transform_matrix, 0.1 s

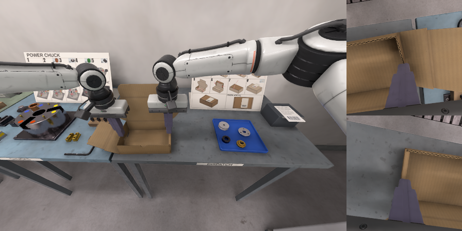R 469 -19 77, 0 0 -100, 8 100 0, 0. L 485 188 62, 4 -1 -100, 11 99 0, 0. Base. Head -5 43. Camera 149 -9 459, 73 -7 -68, -9 -100 0
right matrix: -0.997 0.078 0.005 0.469 0.078 0.997 0.000 -0.019 -0.005 0.000 -1.000 0.077; gripper: 0.000
left matrix: -0.993 0.113 0.044 0.485 0.113 0.994 -0.006 0.188 -0.044 -0.002 -0.999 0.062; gripper: 0.000
base: 0.000 0.000 0.000
head: -0.092 0.752

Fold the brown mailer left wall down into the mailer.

right matrix: -0.997 0.078 -0.001 0.470 0.078 0.997 -0.004 -0.020 0.001 -0.004 -1.000 0.064
left matrix: -0.993 0.114 0.015 0.481 0.113 0.993 -0.020 0.193 -0.017 -0.018 -1.000 0.056
